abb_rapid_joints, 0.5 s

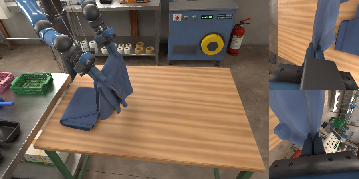R joints 4 66 38 21 -52 46, 915 -207 287, 78 24 -58, 44 46 77, 8. L joints -25 69 41 -18 -81 -32, 803 -53 292, 56 7 -83, -67 -55 -50, 8. Torso joints 632. Base. Camera 1514 -473 786, -60 44 -67, 64 76 -8
T_ROB_R: MoveAbsJ [3.6,65.6,37.7,21.1,-52.5,46.4], vmax, fine, tool0;
T_ROB_R: g_MoveTo 8.1;
T_ROB_L: MoveAbsJ [-25.3,69.0,41.5,-17.8,-80.9,-31.9], vmax, fine, tool0;
T_ROB_L: g_MoveTo 8.4;
Set_torso [632.2];
Set_base [0.0,0.0,0.0];

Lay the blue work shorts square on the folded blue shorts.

T_ROB_R: MoveAbsJ [3.4,65.7,37.5,20.7,-52.1,46.6], vmax, fine, tool0;
T_ROB_R: g_MoveTo 7.4;
T_ROB_L: MoveAbsJ [-25.1,68.6,42.1,-17.7,-81.2,-32.1], vmax, fine, tool0;
T_ROB_L: g_MoveTo 5.0;
Set_base [-19.2,-62.9,3.6];
